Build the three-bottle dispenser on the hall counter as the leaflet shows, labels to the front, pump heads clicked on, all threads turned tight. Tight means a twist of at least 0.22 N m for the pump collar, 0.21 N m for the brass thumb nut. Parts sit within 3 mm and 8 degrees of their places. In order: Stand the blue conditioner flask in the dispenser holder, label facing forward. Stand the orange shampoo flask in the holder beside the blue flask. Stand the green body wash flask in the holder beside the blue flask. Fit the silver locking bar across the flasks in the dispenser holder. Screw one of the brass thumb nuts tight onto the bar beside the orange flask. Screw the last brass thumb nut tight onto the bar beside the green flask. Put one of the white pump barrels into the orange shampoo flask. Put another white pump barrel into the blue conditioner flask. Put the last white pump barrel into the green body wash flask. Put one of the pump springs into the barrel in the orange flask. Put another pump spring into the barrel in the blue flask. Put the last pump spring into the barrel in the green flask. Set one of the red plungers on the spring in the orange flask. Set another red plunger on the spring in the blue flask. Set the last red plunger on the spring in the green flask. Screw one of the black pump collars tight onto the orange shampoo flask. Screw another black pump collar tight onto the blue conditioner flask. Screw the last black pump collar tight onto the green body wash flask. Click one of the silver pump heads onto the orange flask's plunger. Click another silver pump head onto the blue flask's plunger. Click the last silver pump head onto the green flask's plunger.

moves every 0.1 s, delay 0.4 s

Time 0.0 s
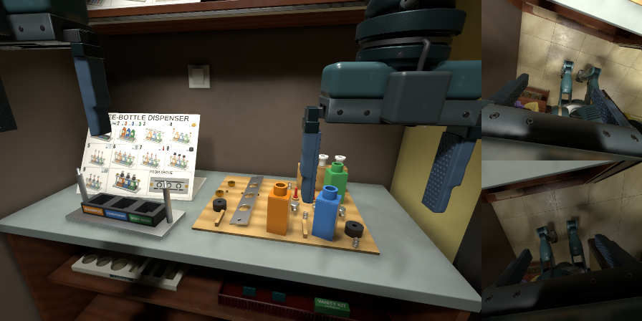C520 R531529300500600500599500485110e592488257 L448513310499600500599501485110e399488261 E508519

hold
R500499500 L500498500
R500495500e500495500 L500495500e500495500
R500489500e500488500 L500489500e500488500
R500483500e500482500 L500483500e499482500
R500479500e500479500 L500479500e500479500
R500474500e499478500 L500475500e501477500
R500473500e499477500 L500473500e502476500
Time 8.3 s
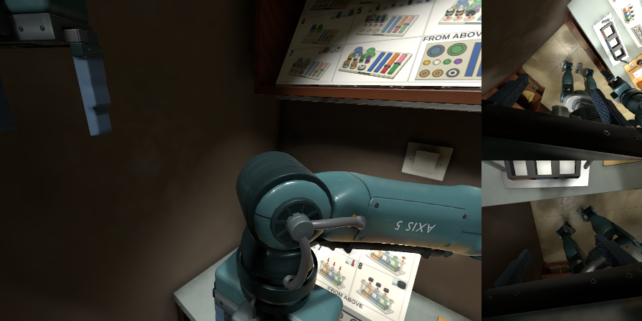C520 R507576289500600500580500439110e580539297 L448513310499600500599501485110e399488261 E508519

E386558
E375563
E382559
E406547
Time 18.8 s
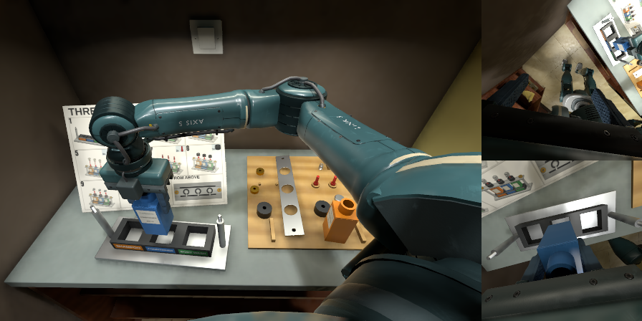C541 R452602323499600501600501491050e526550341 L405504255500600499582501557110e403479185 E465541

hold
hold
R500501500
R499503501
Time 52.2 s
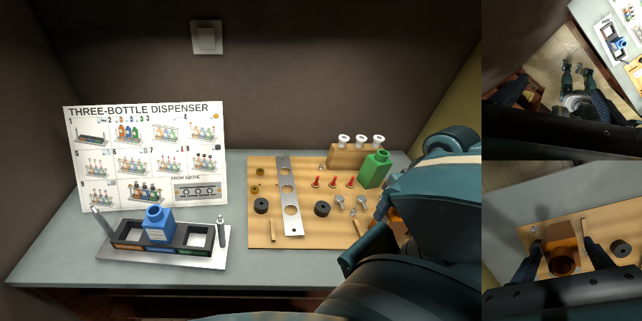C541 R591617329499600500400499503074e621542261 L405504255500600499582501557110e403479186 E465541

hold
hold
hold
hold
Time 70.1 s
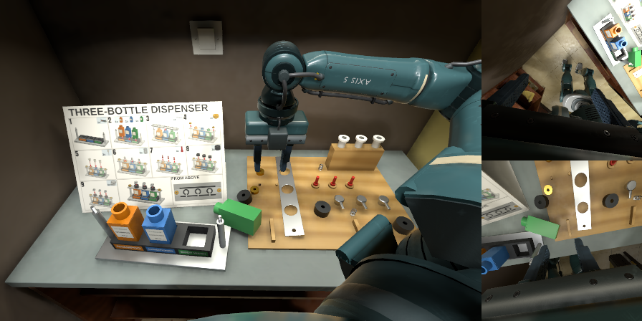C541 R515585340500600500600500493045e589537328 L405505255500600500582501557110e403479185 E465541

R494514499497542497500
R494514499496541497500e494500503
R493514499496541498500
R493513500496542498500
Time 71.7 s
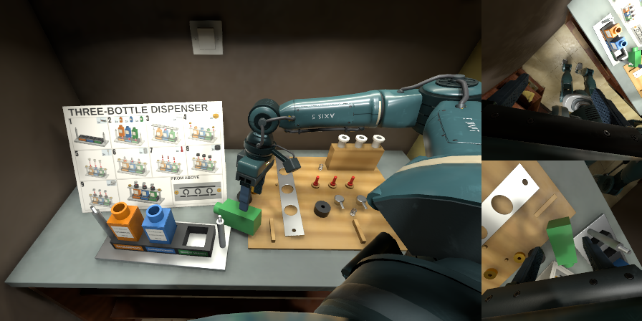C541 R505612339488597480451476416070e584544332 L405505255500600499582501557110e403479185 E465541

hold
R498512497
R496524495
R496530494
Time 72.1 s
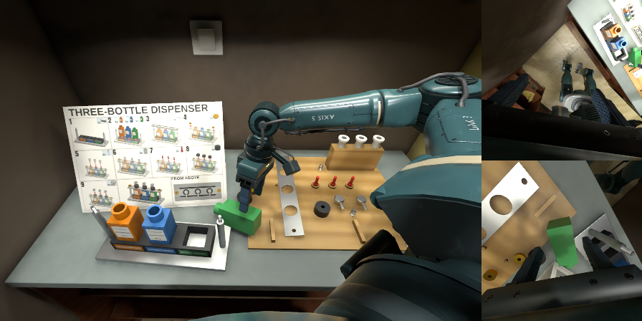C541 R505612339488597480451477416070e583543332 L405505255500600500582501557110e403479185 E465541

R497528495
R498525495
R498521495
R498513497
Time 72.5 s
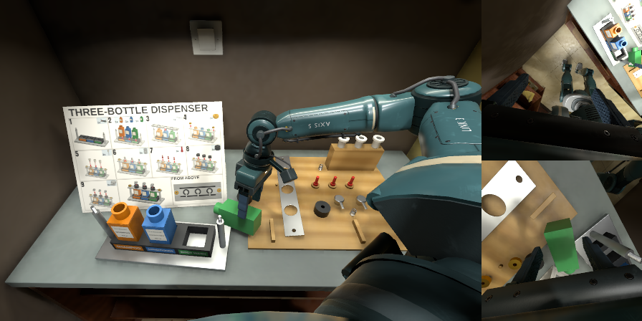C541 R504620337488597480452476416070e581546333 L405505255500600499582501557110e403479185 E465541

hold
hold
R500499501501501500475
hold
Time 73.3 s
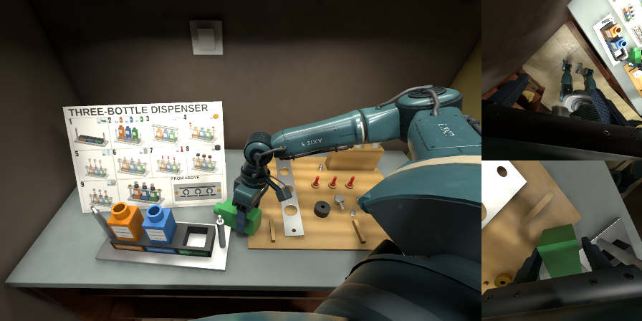C541 R503629336488597481451477416058e579549334 L405505255500600500582501557110e403479185 E465541

R500500500500500500494
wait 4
R500487500
R503473500
R516465501502497500500
R533468501503494500500
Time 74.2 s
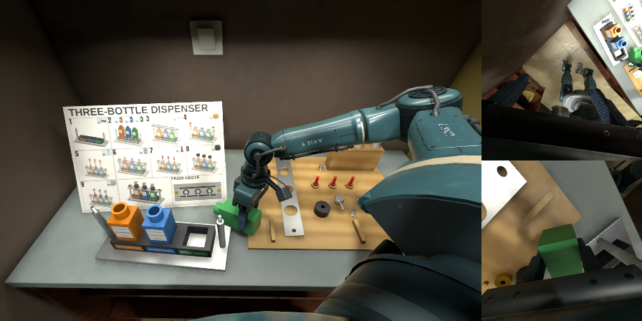C541 R503629336488597480451477416050e579549334 L405505255500600499582501557110e403479185 E465541

R550480502505492500500
R559494502506491500500
R563502502506490500500
R564505502506489500500
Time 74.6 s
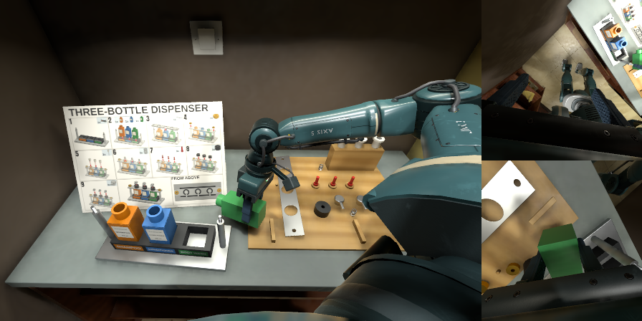C541 R509617336488598482454479413050e588545330 L405505255500600499582501557110e403479185 E465541

R563506501506489500500
R562507498506489500500e532492448
R557507489507489501500
R550508480507489501500
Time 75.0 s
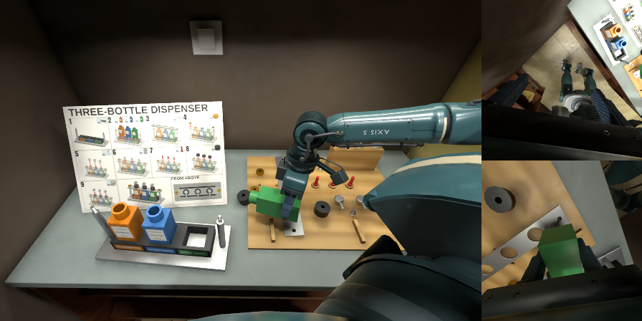C541 R535616337490599490467487406050e606541312 L405505255500600499582501557110e403479185 E465541

R536513474505491501500
R523518474503494501500e508491468
R513520481502496500500e504497483
R507517489
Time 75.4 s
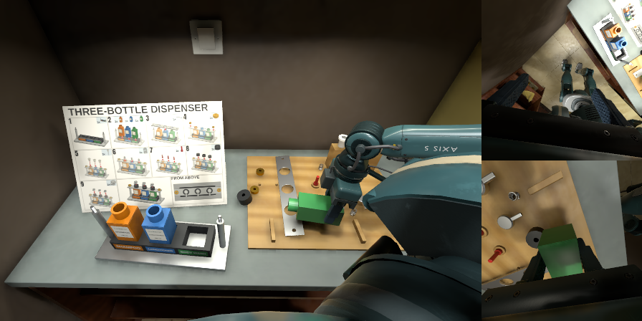C541 R556618335489599497480495402050e615537294 L405504255500600499582501557110e403479185 E465541

R503510496500499500500
hold
hold
R500500500
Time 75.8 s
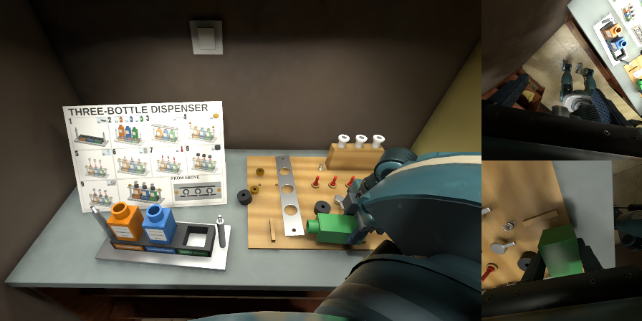C541 R565626325489599501489500401050e619534280 L405504255500600499582501557110e403479186 E465541

hold
R500502500
R500503500
R500504500
R500504500
R500504500
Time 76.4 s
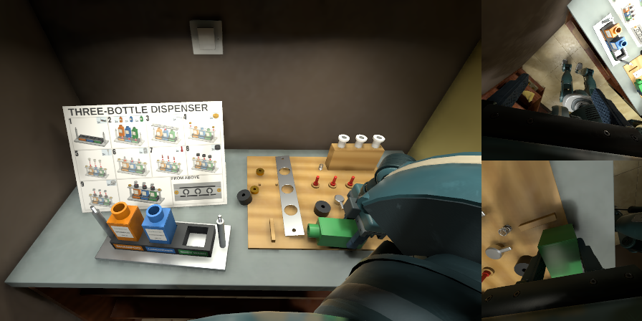C541 R566627325489599501489500401050e619534281 L405504255500600499582501557110e403479185 E465541

R499504500
R499504500
R500504500
R500500500
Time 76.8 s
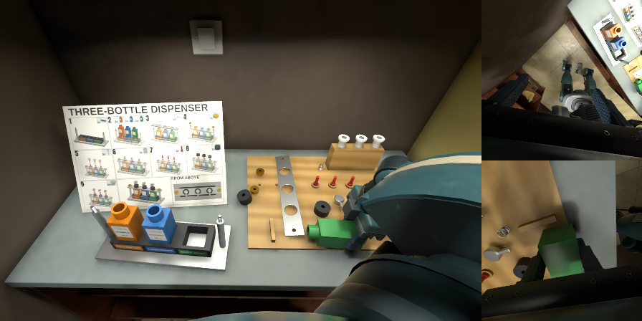C541 R566629325489599501489500401050e619534282 L405504255500600499582501557110e403479185 E465541

R501499500
hold
hold
hold
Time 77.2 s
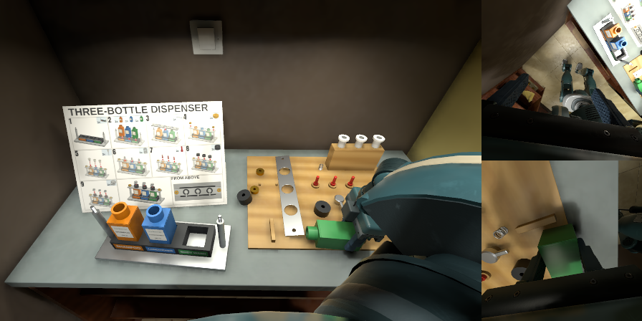C541 R565631325488599501489500401050e619534283 L405504255500600500582501557110e403479186 E465541

hold
R500500500500500500510
R500500500500500500505
hold
hold
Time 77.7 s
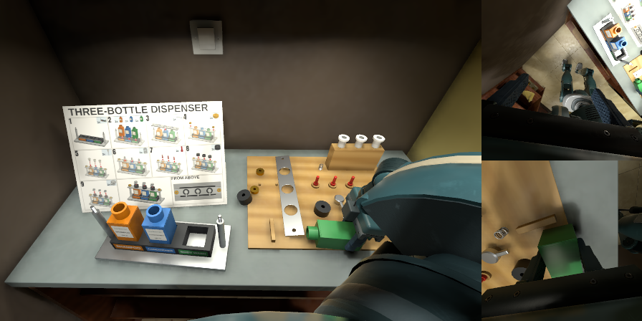C541 R565630325489599501489500401050e619534283 L405504255500600499582501557110e403479185 E465541

hold
R498499500500500495500
R495498501499500488500
R493498501498500483500
R493498502498500481500
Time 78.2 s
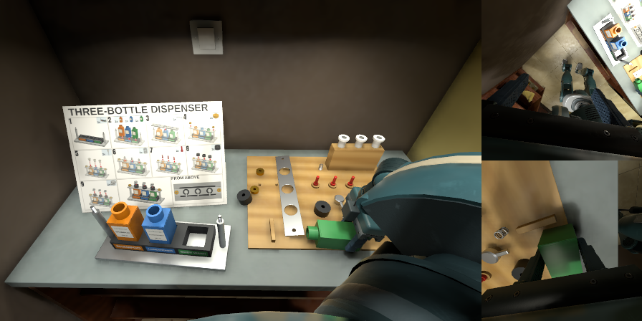C541 R565630325489599501489500401055e619534283 L405504255500600499582501557110e403479185 E465541

R493499501498500481500
R493499501498500481500
R493500502498500482500
R493500502498500482500
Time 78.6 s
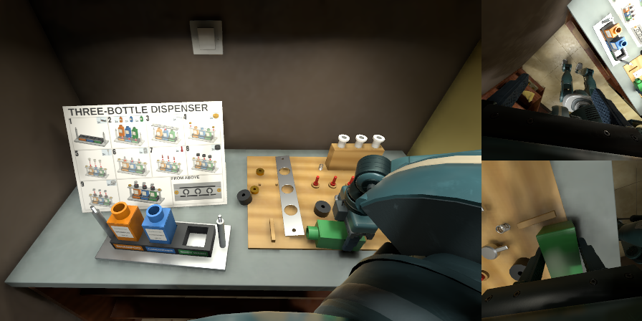C541 R563630325510599499489500401055e615537295 L405504255500600499582501557110e403479185 E465541

R493500501498500482500
R492500501498500481500
R492500501498500481500
R492501501498500482500
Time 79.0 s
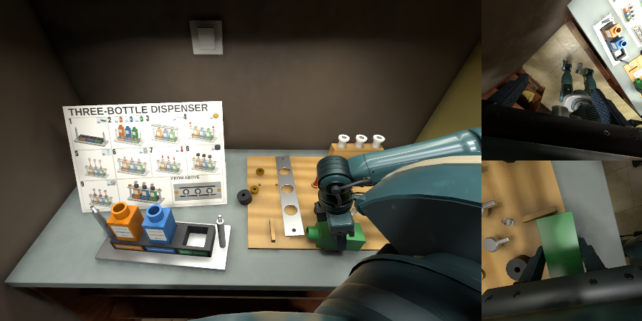C541 R560629326533594496489500401055e608541309 L405504255500600500582501557110e403479185 E465541

R495501500499500487500
R498500500
hold
hold
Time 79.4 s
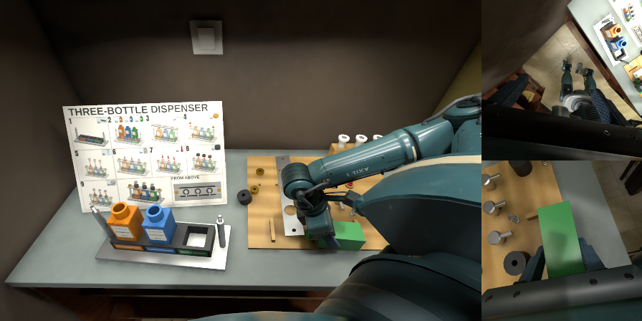C541 R557630326559580493489500401055e591549327 L405504255500600500582501557110e403479185 E465541

R500500500500499500490
hold
R500500500500500500500
hold
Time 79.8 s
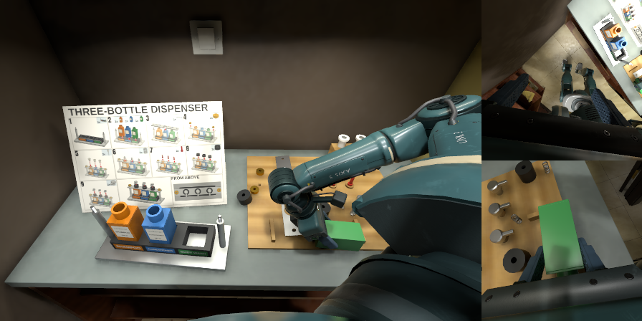C541 R556630326563577493489500401055e588550329 L405504255500600500582501557110e403479186 E465541

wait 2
R500485500
R499471500500500502500
R499465500501500511500
R499470501502500521500
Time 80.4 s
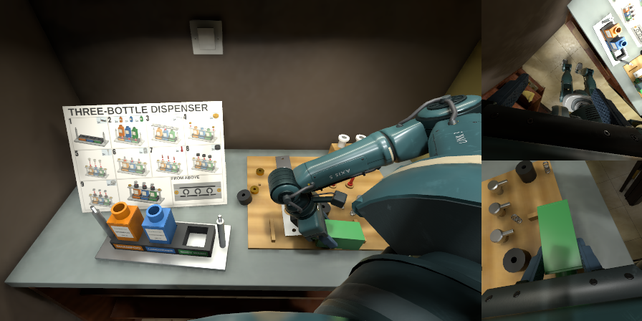C541 R556630326563577493489500401050e588550329 L405504255500600499582501557110e403479185 E465541

R498481502503500531500
R497492503504500538500
R496498503504500540500e547489420 Le500500500
R495499503504500540500e536496418
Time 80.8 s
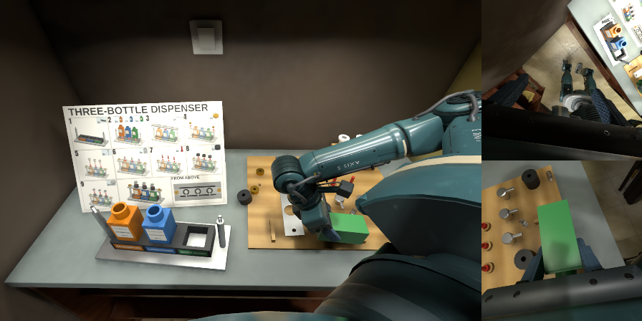C541 R556619326555583494489500401050e599544320 L405505255500600499582501557110e403479185 E465541

R494499502504500541500e524501422
R496499502504500541500e514504431
R496498503505500541500e506515440
R497498504505500540500e501527451
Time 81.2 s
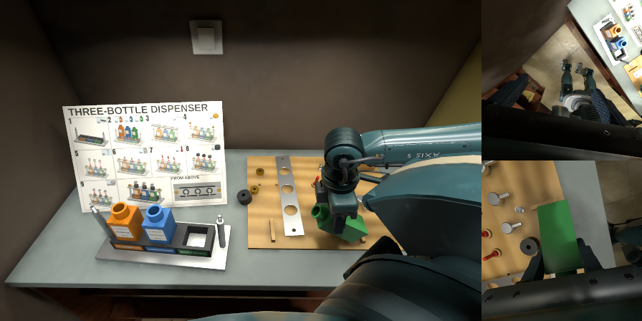C541 R555615328505600499489500401050e617539290 L405504255500600499582501557110e403479186 E465541

R497501504504500536500e497536464
R498504503503500530500e494538477
R498503501502499517500
hold
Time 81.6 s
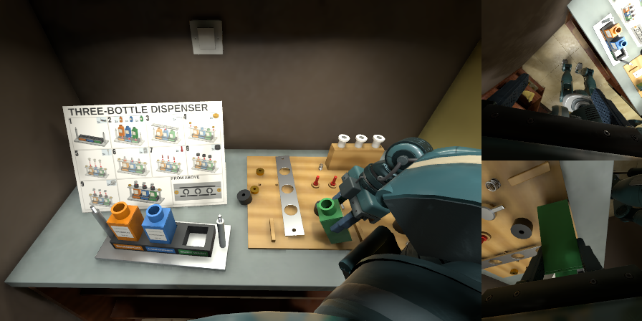C541 R553614329449586505489500401050e621545264 L405504255500600499582501557110e403479186 E465541

hold
hold
hold
R500501500
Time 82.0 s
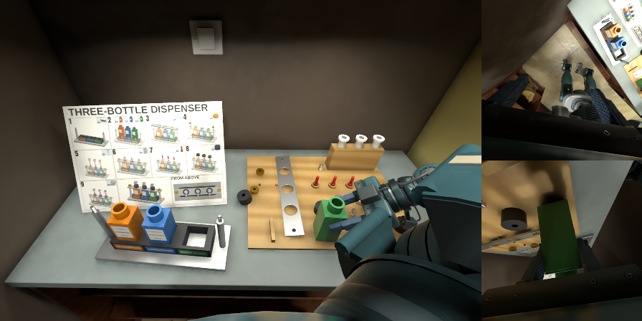C541 R552615330423563509489500401050e619555258 L405504255500600499582501557110e403479185 E465541

R500503500e501496504
R500504500e502493505
R500504500e502493504
R501504500e501496503
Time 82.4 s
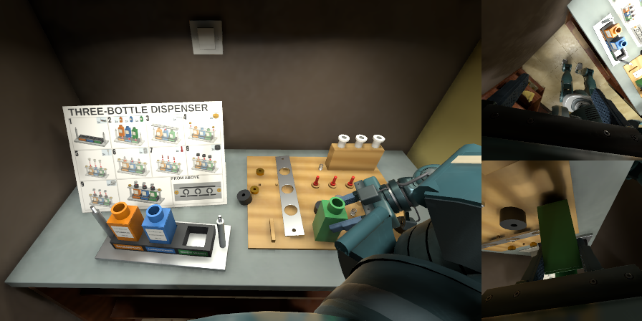C541 R552615330423563508489500401050e619555258 L405504255500600499582501557110e403479185 E465541

R500504500
R500505500
R500500500
hold
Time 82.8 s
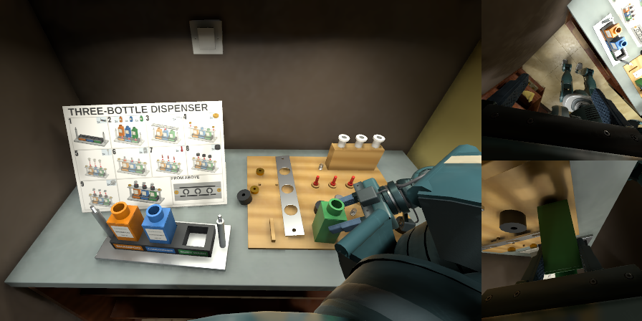C541 R552617330423563508490500401050e620553260 L405504255500600499582501557110e403479185 E465541

hold
hold
hold
hold
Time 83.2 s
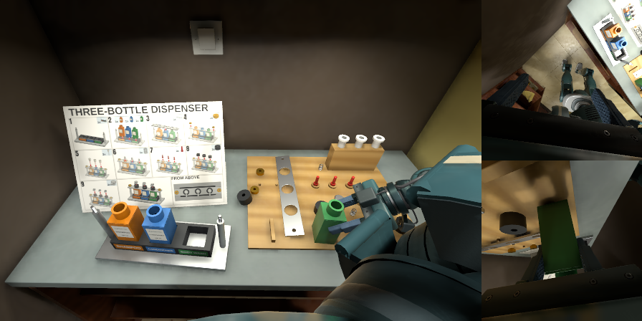C541 R553617330423563508489500401050e620553261 L405505255500600499582501557110e403479185 E465541

R500500500500500500512
hold
hold
hold
hold
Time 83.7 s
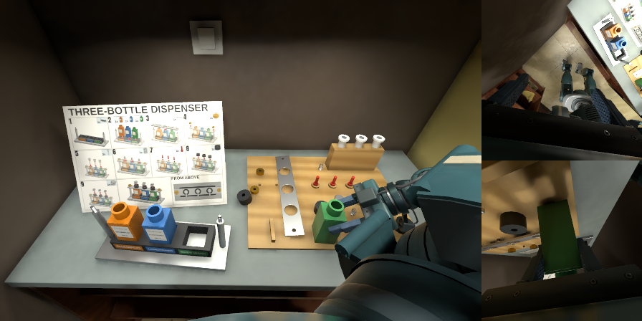C541 R553617330423563508490500401050e620553261 L405504255500600499582501557110e403479185 E465541

hold
R500488500
R500474500
R500459500
R500451501500500499500e501484489
R501457505499500490500e502478501
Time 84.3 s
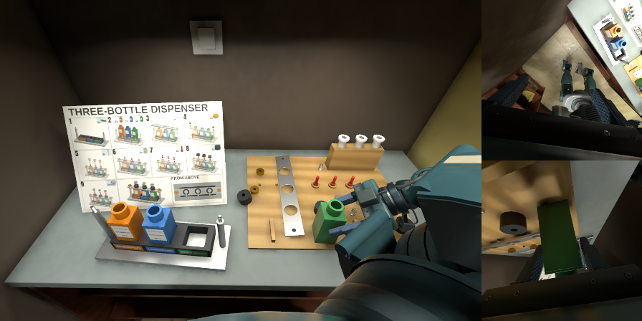C541 R553617330423563508490500401062e620552260 L405504255500600499582501557110e403479185 E465541

R501469510498500479500
R501486515497500471500
R502498518496500467512
R503505518496500465500e495482557
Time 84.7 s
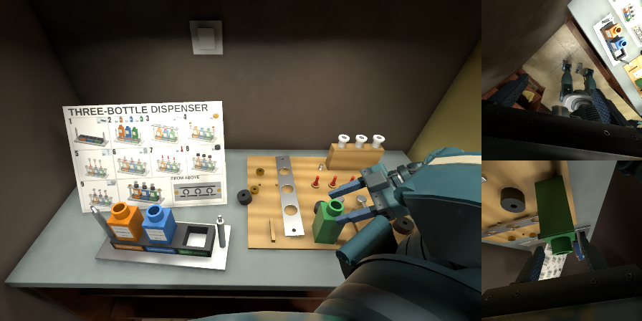C541 R553603330424564508489500401062e620547257 L405505255500600499582501557110e403479185 E465541

R504506518497500466500
R504507517498500469500
R503507514498501475500
R502505508499501485500
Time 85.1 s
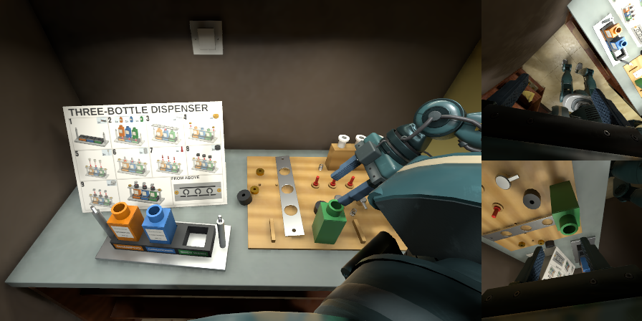C541 R553595336458591504490500401073e620532277 L405505255500600499582501557110e403479185 E465541

hold
hold
hold
hold
